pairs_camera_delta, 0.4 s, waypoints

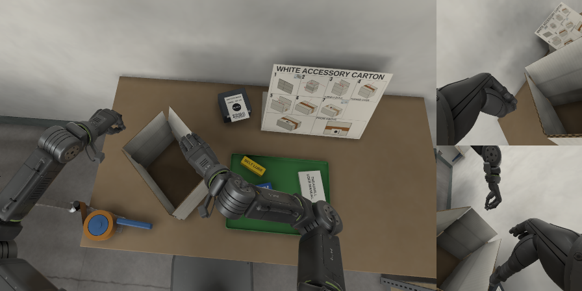R -65 28 722, -17 -13 98, -63 -74 -21, 81, tips 12 -10 103, 18 88 105, 3 90 105, -11 90 102, -23 88 86. L -295 -55 805, 13 16 98, -45 89 -8, 0, tips 12 -34 104, 18 -41 105, 3 -41 105, -11 -43 103, -24 -44 92. Base. Camera 1066, 0 -32 -95

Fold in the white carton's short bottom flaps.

R: position x=-13 y=+33 z=+40 rotation rx=-8.0 ry=-5.5 rz=+0.2 thumb thumb_x=+0 thumb_y=+0 thumb_z=+0 index index_x=+0 index_y=+2 index_z=+0 middle middle_x=+0 middle_y=+0 middle_z=+0 ring ring_x=+0 ring_y=+0 ring_z=+0 little little_x=+0 little_y=+0 little_z=+0 | L: position x=+2 y=+4 z=+13 rotation rx=+1.1 ry=-1.9 rz=+1.0 thumb thumb_x=+0 thumb_y=-4 thumb_z=-1 index index_x=+0 index_y=-1 index_z=+0 middle middle_x=+0 middle_y=+1 middle_z=+0 ring ring_x=+0 ring_y=+0 ring_z=+0 little little_x=+0 little_y=+0 little_z=+0 | base forward=+0 left=+0 turn_left=+0.0
